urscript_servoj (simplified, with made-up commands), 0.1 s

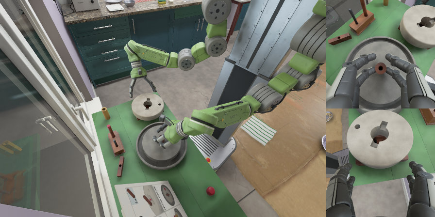R joints 45 -16 57 64 106 -159 59, 411 -345 53, 20 54 -82, 94 -35 0, 126, tips 18 -74 147, 18 74 147, -18 74 147, -18 -74 147. L joints -13 -21 79 45 58 -96 67, 537 -30 89, 24 -54 -81, -91 -41 0, 20, tips 18 18 147, 18 -18 147, -18 -18 146, -18 19 147. Torso joints 690. Base. Camera 749 223 672, -43 -48 -76, -76 65 1
right: servoj([0.7892, -0.2711, 0.9964, 1.1179, 1.8463, -2.7808, 1.0246])
right: rq_move(0)
right: set_thumb([0.018, -0.074, 0.147])
right: set_index([0.018, 0.074, 0.147])
right: set_middle([-0.018, 0.074, 0.147])
right: set_ring([-0.018, -0.074, 0.147])
left: servoj([-0.2281, -0.3726, 1.3782, 0.7893, 1.0049, -1.6767, 1.1687])
left: rq_move(215)
left: set_thumb([0.018, 0.018, 0.147])
left: set_index([0.018, -0.018, 0.147])
left: set_middle([-0.018, -0.018, 0.146])
left: set_ring([-0.018, 0.019, 0.147])
set_torso([0.690])
set_base([0.000, 0.000, 0.0000])

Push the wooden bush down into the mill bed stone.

right: servoj([0.7885, -0.2696, 0.9963, 1.1167, 1.8458, -2.7805, 1.0253])
left: servoj([-0.2280, -0.3627, 1.3518, 0.8050, 1.0059, -1.6805, 1.1709])
left: set_middle([-0.018, -0.006, 0.143])
left: set_ring([-0.018, 0.007, 0.143])
set_base([0.000, 0.000, 0.0001])
